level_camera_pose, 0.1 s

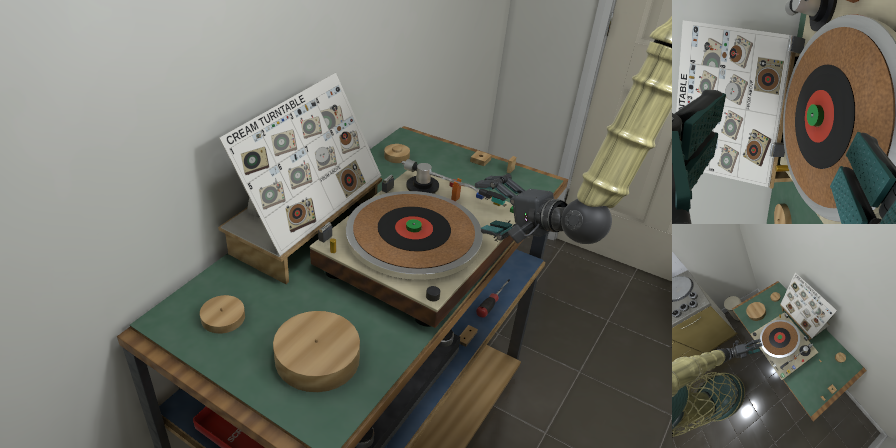R 317 784 1101, -59 35 73, 19 94 -30, 90. Base. Camera 1042, -1 60 80, 100 1 0
R579696525441535573519594470090 B500500500

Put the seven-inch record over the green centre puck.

R587698524441535573518594470090
